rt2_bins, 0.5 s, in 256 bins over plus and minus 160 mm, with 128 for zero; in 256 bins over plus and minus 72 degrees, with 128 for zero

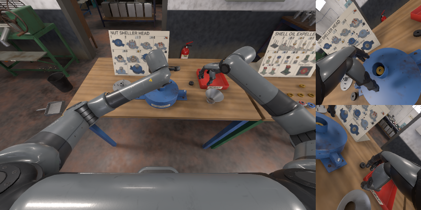R 621 -286 121, 0 0 -100, 93 38 0, 48, tips 16 14 124, 26 79 125, 6 79 125, -13 40 67. L 602 0 128, 0 1 -100, -99 -10 0, 90, tips 16 7 124, 28 -100 125, 6 -100 125, -13 -40 67. Base. Head 0 54. Camera 123 -1 552, 58 0 -81, 0 -100 0

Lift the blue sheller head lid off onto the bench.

0 128 128 128 128 128 128 126 128 128 128 128 128 128 128 128 128 128 128 128 130 114 129 129 127 126 15 128 128 128 128 128 128 128 128 128 128 128 128 128 128 128 128 128
